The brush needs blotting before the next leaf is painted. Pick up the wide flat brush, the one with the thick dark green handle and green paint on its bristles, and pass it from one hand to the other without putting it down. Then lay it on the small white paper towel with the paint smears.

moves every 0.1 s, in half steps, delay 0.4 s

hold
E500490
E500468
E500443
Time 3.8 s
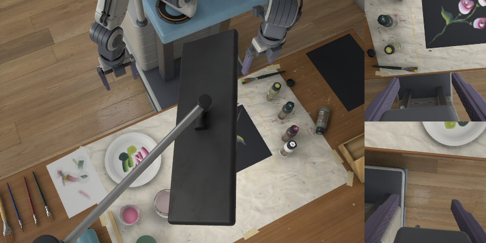C569 R457743377500600500410500457080e484622414 L561726381500600500410500457080e575625443

E500432
E500444
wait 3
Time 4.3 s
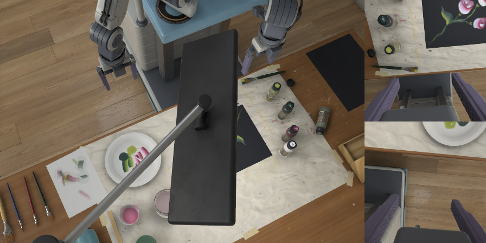C569 R457743377500600500410500457080e484622414 L561726381500600500410500457080e575625443

hold
hold
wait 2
R500504500 L500504500
R500518500e500518500 L500518500e500518500
R500536500e500536500 L500536500e500536500
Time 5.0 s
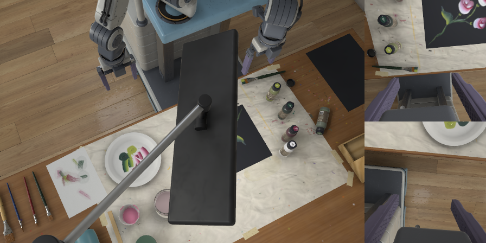C569 R457743377500600500410500457080e484622414 L561726381500600500410500457080e575625443

R500554500e498552498 L500554500e500552498
R500564500e496556492 L500564500e500556496
R500562500e496556494 L500562500e500554496
R500556500e498554498 L500556500e500554498
R500552500e500552500 L500552500e500552500
R500546500e502550504 L500548500e500550502
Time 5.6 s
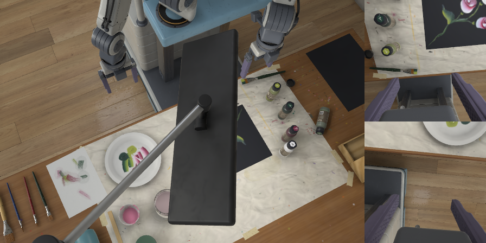C569 R457752377500600500410500457080e483630413 L561734381500600500410500457080e575632442

R500536500e508544510 L500536500e502546508
hold
hold
hold
hold
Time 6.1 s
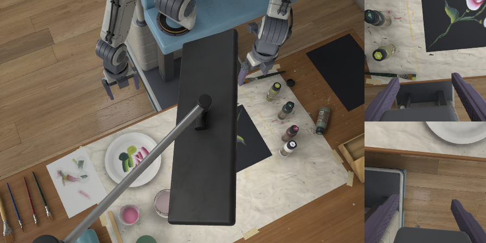C569 R457763377500600500410500457080e483641413 L561746381500600500410500457080e575643442

hold
L513506513498514500465
L525510527496528498500
L538514536494540498500
L540516538494544498500
L540518536494546498500
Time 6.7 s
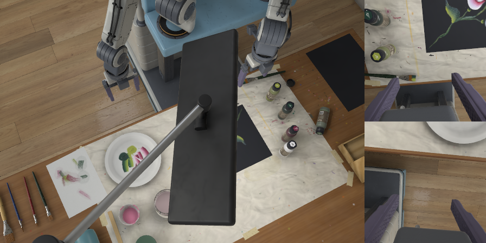C569 R457763377500600500410500457080e484642414 L561746381500600500410500457080e575645443

L538520534494548498500
L536520532492548498500
L535522530492548498500
L535522528492548500500
L533522529494548500500
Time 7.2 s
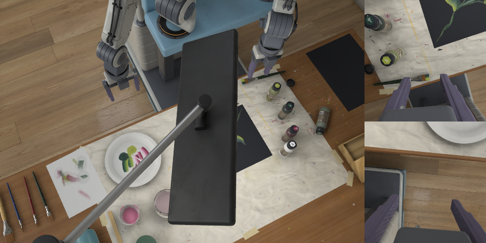C569 R457764377500600500410500457080e483642414 L569750389500600496401500485045e579642450

L533522529494548500500
L533522527494548500500
L533524525494548502500
L531526525494548502500
L531526525494548502500
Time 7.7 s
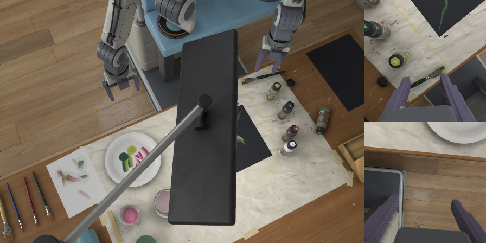C569 R457764377500600500410500457080e483642414 L576754395498600490402500521045e582640455

L529528525494548502500
L529528523494548504500
L529530523494548504500
L531530521494548504500
L529532523494550504500
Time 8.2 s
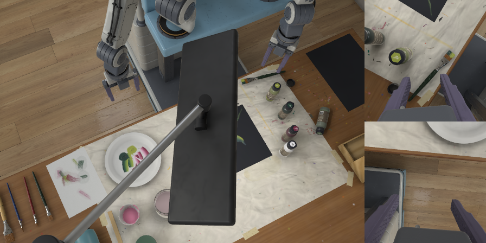C569 R457764377500600500410500457080e483642414 L583760400492599488416500554045e585640455

L529534521494550506500
L527536521496550506500
L527540521496548506500
L525544519496548504500
L521548519498540504500
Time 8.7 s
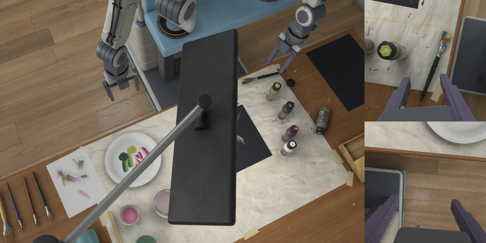C569 R457764377500600500410500457080e483642414 L590767406483598488443500582045e590642450

L517546515498530504500
L510532510
hold
L502506502
hold
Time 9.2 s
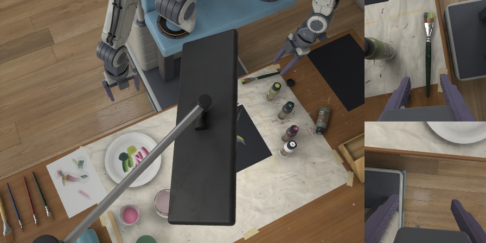C569 R457764377500600500410500457080e483642414 L594775409476597493469500595045e598647441

hold
hold
L496514500
L494530498
L492542498
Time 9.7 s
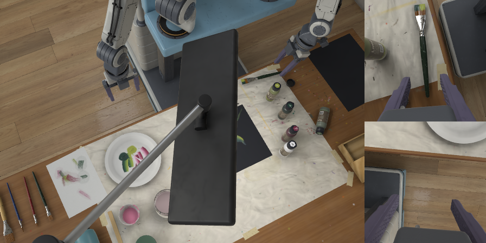C569 R457764377500600500410500457080e483642414 L595778410475596493474500597045e600649439

L492542498
L492536498
L494528498
hold
L498508500
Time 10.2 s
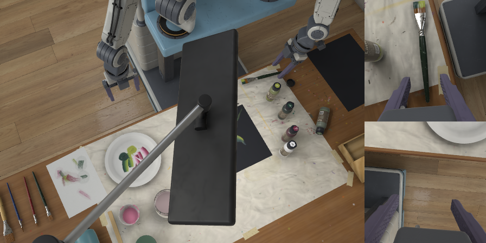C569 R457764377500600500410500457080e483642414 L594784410475596493474500597045e602652433

L500502500
hold
hold
R500500500500500500465 L500500500500500500460
L500500500500500500460
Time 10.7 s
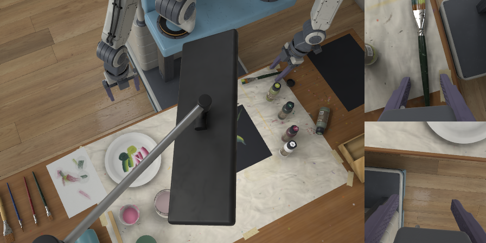C569 R457764377500600500410500457080e483642414 L593788410475597493474500597045e603655429

L500500500500500500476
hold
R502496500500498500500 L500496500
R510484496498492498500 L500484500
R520470491496484498500 L500466498
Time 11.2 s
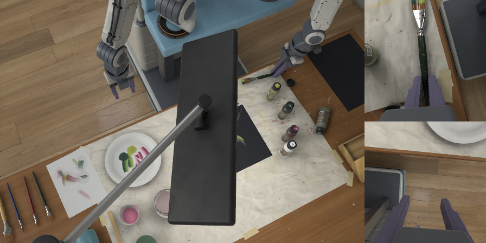C569 R457764377500600500410500457045e483642414 L593788410475597493474500597009e603655429

R529462485494474496500 L492448492500504500500
R535462482494468496500 L477438485500508500500
R537468480494464494500 L453434474500512500500
R537472482492462494500 L432434463500514500500
R537478482492462494500 L412438454500514500500
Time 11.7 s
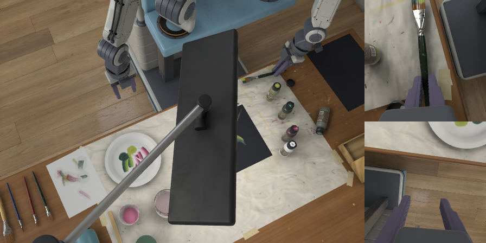C569 R459760375501600498414500450045e486641417 L593783409475597493474500597009e601652433

R537482484494464494500 L399444447500514500500
R537486484494464492500 L391454443500512502500
R537488484494464492500 L387462441500512502500
R537490486494462492500 L387468441500510502500
R537492486496462492500 L385472441500510502500
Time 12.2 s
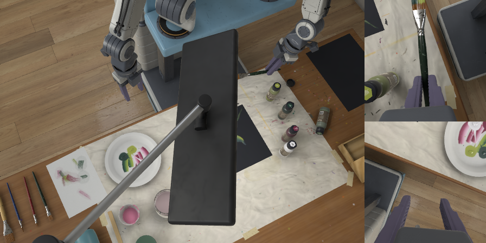C569 R467754372506600494430500428045e491640421 L579770401475597496484500599009e588645441

R537496486496464492500 L385476439500508502500
R538498488496464492500 L383480439500508502500
R538500488496464490500 L383484439500508502500
R538500490498464490500 L383488439
R540504490498464490500 L383490437498506502500
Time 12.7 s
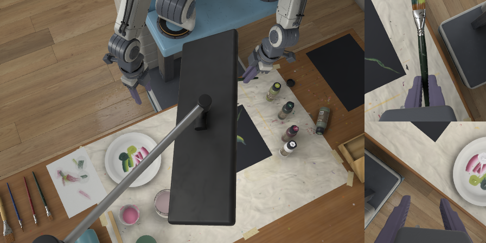C569 R475752368513599493453500412045e492639421 L555763388475597498492500600009e578647438

R542506490498462490500 L383492437498506500500
R542508490498462490500 L385492439
R542510492498464490500 L391494443500504500500
R544514494500468492500 L408496452
R542520496500474494500 L426500461500502502500
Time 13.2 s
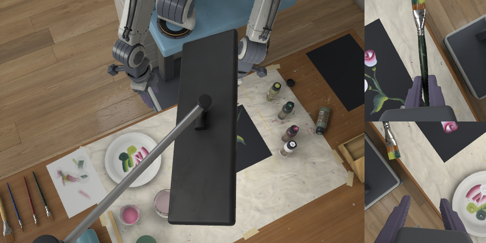C569 R484752366521598495478500402045e492640418 L530760375475597499497500600009e566654430

R540524496500484496500 L453500476
R536526498
R528526499
R520522499
R510516500
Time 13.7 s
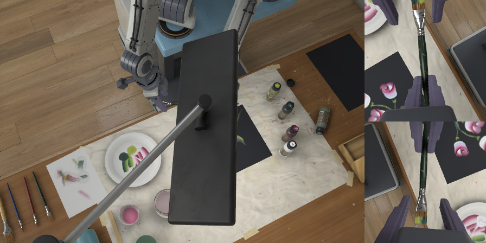C569 R493756365527596500500500400045e492641413 L511760365475597500499500600009e556663423

hold
hold
hold
R500500502500500500460
R500500502500500500460
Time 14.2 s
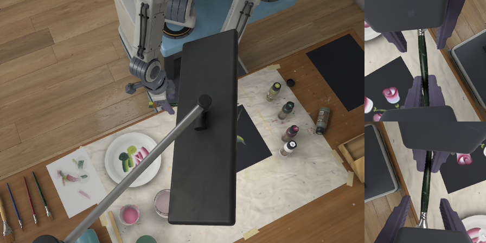C569 R497760365527596500501500400045e492642410 L510760365474597500499500600009e556663422

R500500500500500500460
hold
hold
L500500500
hold
hold
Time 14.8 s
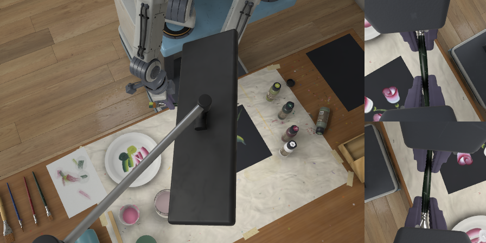C569 R497760365527596500501500400010e492642410 L510760365474597500499500600009e556663422

L500500500500500500536
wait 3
R492498498 L506490500
R476498497 L514476499
R454500490 L534464500
R435502479500502500500 L554460500
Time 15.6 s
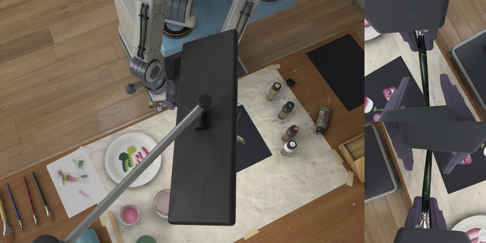C569 R497760365527596500501500400010e492642410 L510760365474597500499500600045e556663422

R418502466500508500500 L574464501
R404502452500512502500 L586472500
R391504441500516502500 L584482500
R387506431500518502500 L574490501
R384508425500520502500 L552496502
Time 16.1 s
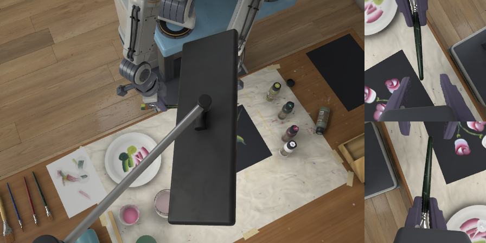C569 R487760361528596500499500400010e488644407 L518753365474597500499500600045e561659425

R384508421500522500500 L530498501
R386510417498524502500 L512500501
R388514415498526502500
R390518415498526502500
R390522415500528500500
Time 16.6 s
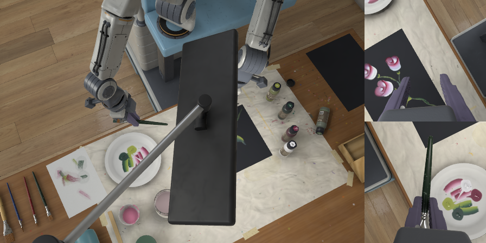C569 R463761347527596497486501401010e475652396 L532751365474597500499500600045e568655427

R394524415500530500500
R400528416500530502500
R406534422498530502500
R415538428498530502500
R425542437498530502500
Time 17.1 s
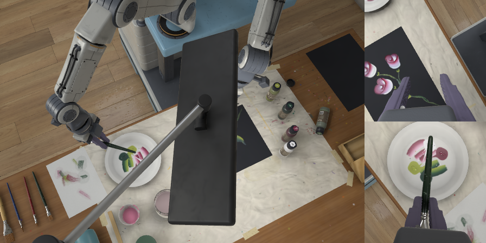C569 R439765328526596492467501406010e461668385 L533751365474597500499500600045e568655427

R437546445500530502500
R450552456500526502500
R462556466498522502500
R473554475498516500500
R483550485
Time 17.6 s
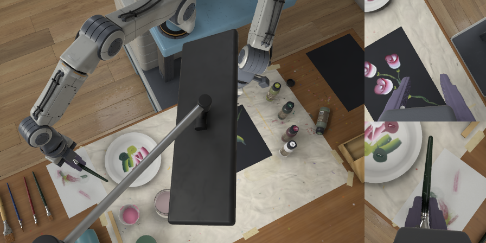C569 R422774314522597487447501415010e451689376 L533751365474597500499500600045e568655427

R492544490500504500500
R498536496
R500524498
hold
R500504500
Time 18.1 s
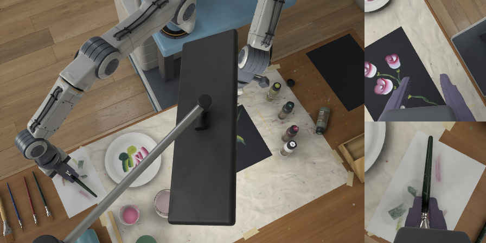C569 R416785308521597484438500422010e448704373 L533751365474597500499500600045e568655427

hold
hold
hold
R500498500500500500520
hold
hold
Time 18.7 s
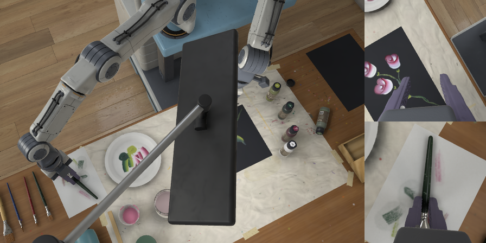C569 R416788308520597484438500422010e448706373 L533751365474597500499500600045e568655427

R500500500
R500492500
R500476500
R498454502
R496436504
R494422506
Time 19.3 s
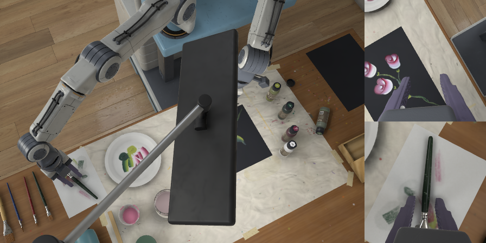C569 R416788308520597484438500422030e448706373 L533751365474597500499500600045e568655427

R492412506
R492412506
R492422506
R494444506
R496470504
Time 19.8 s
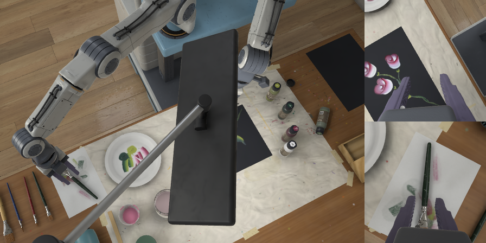C569 R415776309520597484438500422030e448699374 L533751365474597500499500600045e568655427

hold
hold
hold
hold
hold
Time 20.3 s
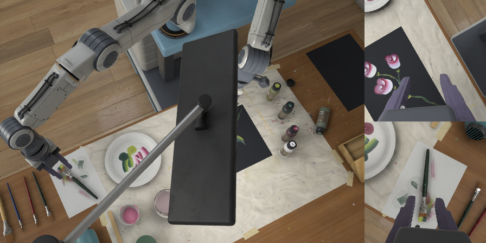C569 R414764310520597484438500422030e448695376 L533751365474597500499500600045e568655427

hold
hold
hold
hold
R500498500
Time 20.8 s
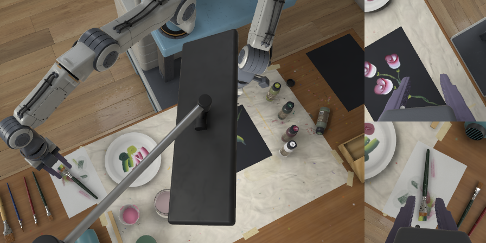C569 R414763310520597484438500422030e448696376 L533751365474597500499500600045e568655427

hold
hold
hold
hold
hold
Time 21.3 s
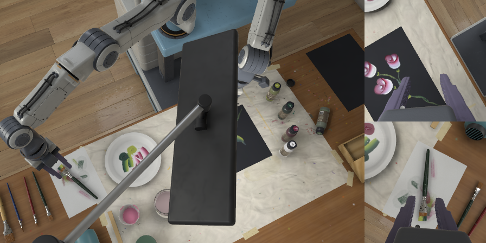C569 R414763310520597484438500422030e448696376 L533751365474597500499500600045e568655427

done
